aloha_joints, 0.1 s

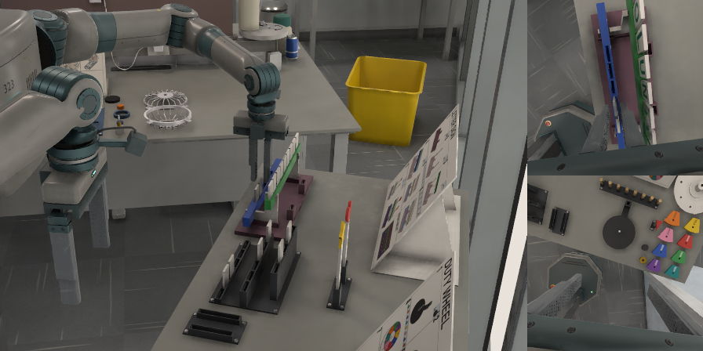R joints 104 79 -80 138 -70 103 -118, 363 -381 333, 0 0 -100, 0 -100 0, 128. L joints 76 61 -88 109 79 -82 -51, 546 375 99, 0 1 -100, 99 -16 0, 21. Torso joints 736. Base. Camera 682 -1197 921, -7 88 -46, 100 9 2
[1.319, 1.071, -1.544, 1.901, 1.387, -1.431, -0.889, 0.16, 1.822, 1.375, -1.404, 2.414, -1.224, 1.804, -2.058, 1.00, 0.736, 0.000, 0.000, 0.000]

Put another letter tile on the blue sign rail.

[1.408, 1.071, -1.496, 1.935, 1.470, -1.541, -0.870, 0.16, 1.822, 1.376, -1.404, 2.414, -1.224, 1.804, -2.058, 1.00, 0.735, 0.000, 0.000, 0.000]
